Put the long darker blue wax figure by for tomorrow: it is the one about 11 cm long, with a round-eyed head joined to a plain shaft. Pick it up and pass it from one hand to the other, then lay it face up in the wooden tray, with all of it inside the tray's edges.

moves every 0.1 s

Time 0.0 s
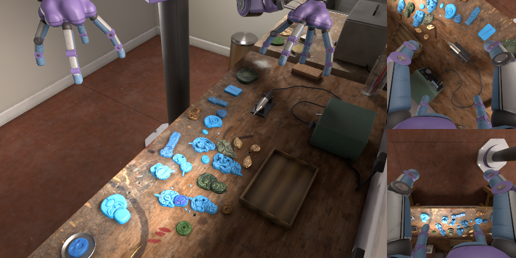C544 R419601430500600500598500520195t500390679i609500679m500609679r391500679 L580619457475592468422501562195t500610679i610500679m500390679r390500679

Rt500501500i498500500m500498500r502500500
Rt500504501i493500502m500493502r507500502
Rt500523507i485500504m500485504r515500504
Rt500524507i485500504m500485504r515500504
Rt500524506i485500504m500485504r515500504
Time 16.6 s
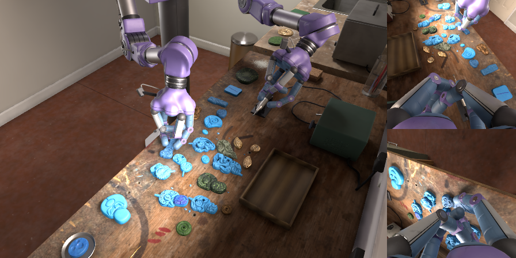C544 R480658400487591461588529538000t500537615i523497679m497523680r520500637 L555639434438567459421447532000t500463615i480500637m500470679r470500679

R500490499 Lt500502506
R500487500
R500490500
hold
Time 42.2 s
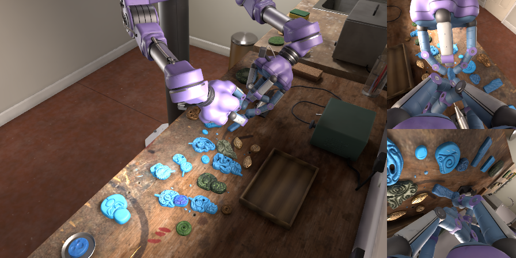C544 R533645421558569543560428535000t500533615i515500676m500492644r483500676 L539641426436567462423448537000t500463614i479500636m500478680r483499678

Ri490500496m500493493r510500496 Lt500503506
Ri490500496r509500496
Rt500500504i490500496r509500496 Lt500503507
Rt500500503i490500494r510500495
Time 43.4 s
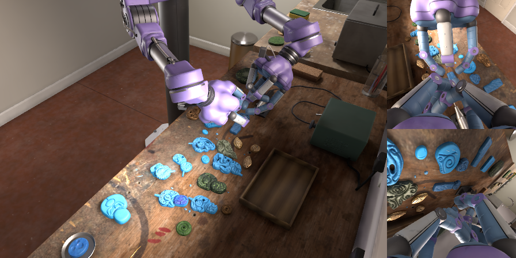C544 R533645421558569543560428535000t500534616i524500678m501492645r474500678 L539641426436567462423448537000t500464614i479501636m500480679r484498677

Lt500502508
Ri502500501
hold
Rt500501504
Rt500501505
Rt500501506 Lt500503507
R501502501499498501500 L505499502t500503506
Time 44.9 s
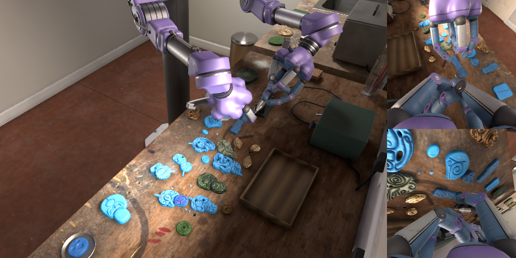C544 R535651426535585539556448564000t500534615i527500679m501491644r473500679 L558639434438567459421448533000t500463615i479501636m500480679r484498677

R503509505492490506500 Lt500503506
R504510505494491506500
R505514505495493505500t500500503
R504515504496495503500 Lt500502508
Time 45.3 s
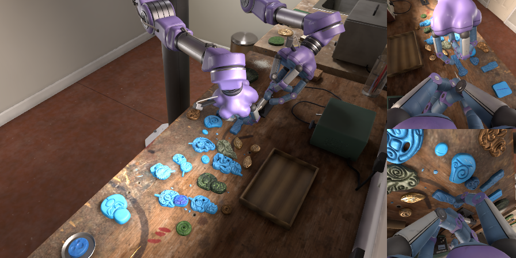C544 R536656428523591534551459576000t500534616i527500679m501492645r473500679 L559639435438567459422447533000t500463614i479501636m500480679r484498677

R501515502
R501510500t500500504 Lt500502507
Rt500501505 L500500500
R501501500
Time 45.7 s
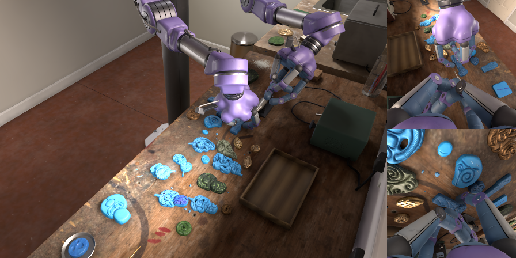C544 R537660428521592533550461577000t500533615i527500679m501491644r473500679 L559639435438567459422447533000t500463615i479501636m500480679r484498677

Rt500501506 Lt500503506
Lt500503506
Rr506500500
Rt500500503i494500500
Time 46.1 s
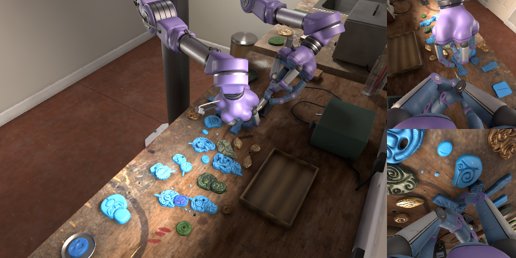C544 R537660428521592533550461577000t500534616i527500679m501492645r475500679 L559639435438567459422447533000t500463615i479501636m500480679r484498677

Rr506500500 Lt500502508
Rr506500500
Rt500500504r506500500 Lt500502507
Rt500501505i498499500r506500500
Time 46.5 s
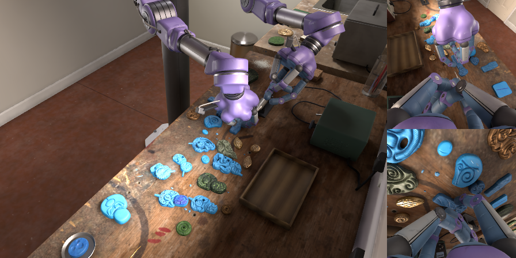C544 R537660428521592533550461577000t500533615i522500679m501491644r482500679 L559639435438567459422447533000t500463616i479501636m500480679r484498677

Ri497500499m499493492r506499499 Lt500503506
Rt500501506i496500499r506499499 Lt500503506
Rr507498499 Lt500503506
Rr508498498
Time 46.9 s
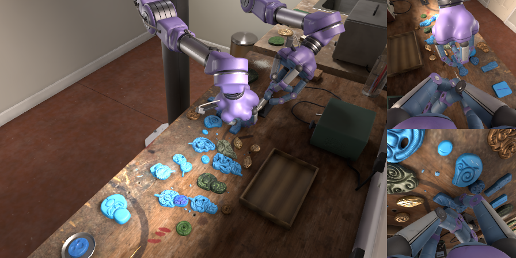C544 R537660428522592533550461577000t500534616i522500680m500492644r484500681 L559639435438567459422447533000t500463615i479501636m500480679r484498677

Rt500500504m500493493r509497497
Rt500500503r508497495 Lt500502507
Rr505497497
Rt500500504r501497498
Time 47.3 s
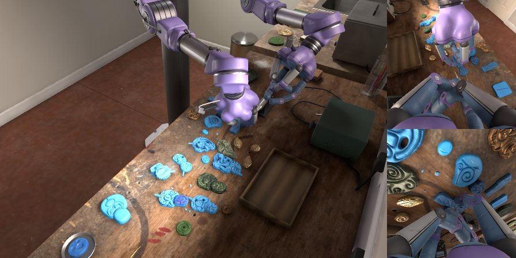C544 R537660428522592533550461577000t500533615i522500680m501492644r485500680 L559639435438567459422447533000t500463616i479501635m500480679r484498677

R498502500500501501500
R498502499500503501500
R496502497500507500500
R495501495500510500500 Lt500503506
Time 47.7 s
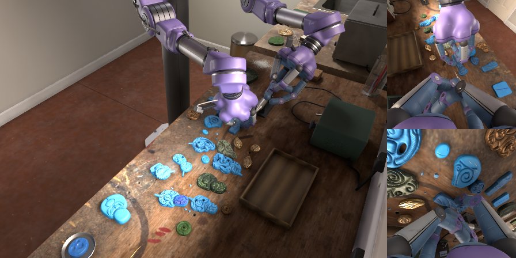C544 R536660428524592531555461574000t500533615i522501680m501491643r483500680 L559639435438567459422447533000t500463615i479501636m500480679r484498677

R493501494500513500500
R493502493500515500500
R493502493500515500500t500501503r503502498 Lt500502508
R493502493500515500500r505502497 Lt500502508
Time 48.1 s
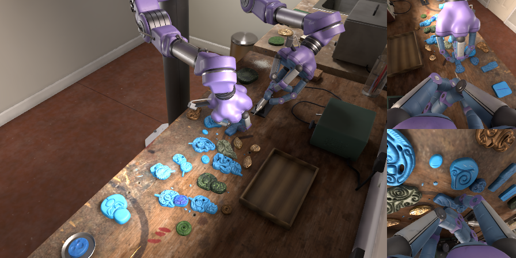C544 R534660425529592526569461561000t500533615i522501680m501491644r483501680 L559639435438567459422447533000t500463615i479501636m500480679r484498677

R493501493500514500500t500501504r507502496 Lt500502507
R494501494500512500500t500501505r508500496 Lt500503506
R495501496500509500500r509497496
R497501497500506500500t500501506r507494497 Lt500503506
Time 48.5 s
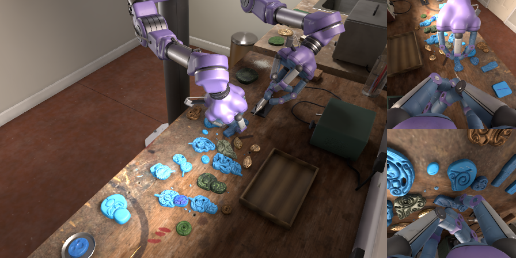C544 R532660422533592521577461550000t500534615i522501680m501491644r487503678 L559639435438567459422447533000t500463615i479501636m500480679r484498677

R498502498500504500500 Lt500503506
hold
hold
Rt500500503r496497502 Lt500502508
Rr494495503
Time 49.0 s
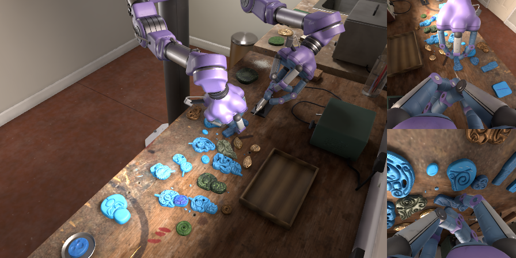C544 R532660422534592520578460548000t500534616i523501680m501492644r487502678 L559639435438567459422447533000t500463615i479501636m500480679r484498677

R498502499t500500504r492494504 Lt500502507
R498502499500503501500r493493503
R498502499500506501500t500501505r497495501
R497502499500509500500t500501507r500496500 Lt500503506
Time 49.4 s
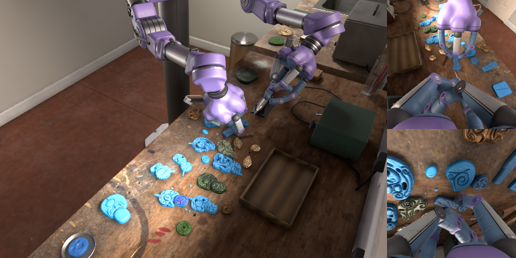C544 R531660422535592518581461544000t500534615i521501680m501492644r481499681 L559639435438567459422447533000t500463615i479501636m500480679r484498677

R497502499500508500500r504497498 Lt500503506
Rt500500506r508498496
Rt500500504r511499495
R500500500t500500503r513500494 Lt500502508
